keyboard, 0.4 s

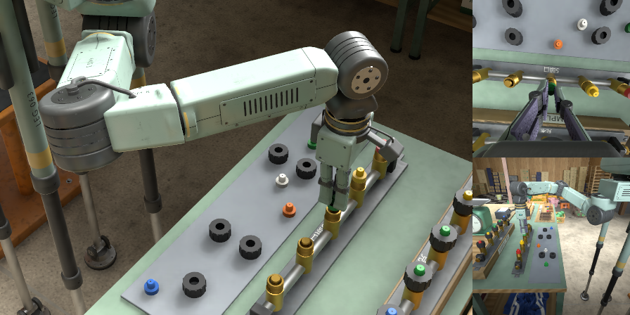R 154 800 758, 0 100 0, 51 0 86, 10. Camera 916, 0 69 72, 100 0 0

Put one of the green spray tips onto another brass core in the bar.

> f7 z13
